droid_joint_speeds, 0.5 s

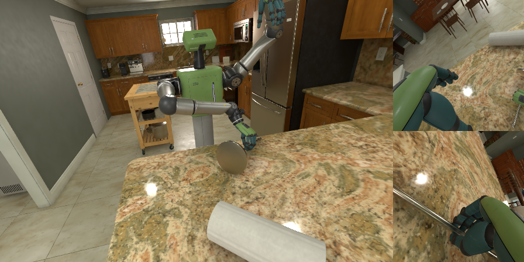R joints 90 6 -105 105 44 -70 71, 469 126 958, 15 -14 -98, 79 62 3, 2, tips 16 38 123, 23 54 125, 4 55 125, -12 59 121, -28 55 110. L joints 160 42 -100 83 111 -106 44, 395 239 1523, 0 0 -100, -100 -6 0, 96, tips 15 12 123, 21 -106 124, 4 -106 125, -13 -107 122, -28 -104 102. Camera 1229 -269 1483, -89 15 -44, 22 97 -10

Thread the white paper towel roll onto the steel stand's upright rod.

[0.03, 0.10, 0.05, 0.03, 0.09, 0.12, -0.03, 1.00, 0.000, 0.000, 0.000, 0.000, 0.001, 0.002, 0.000, 0.000, 0.000, 0.000, -0.002, 0.001, 0.002, -0.002, -0.002, 0.00, 0.00, 0.00, 0.00, 0.00, 0.00, 0.00, 0.00, 0.000, 0.000, 0.000, 0.000, 0.000, 0.000, 0.000, 0.000, 0.000, 0.000, 0.000, 0.000, 0.000, 0.000, 0.000]
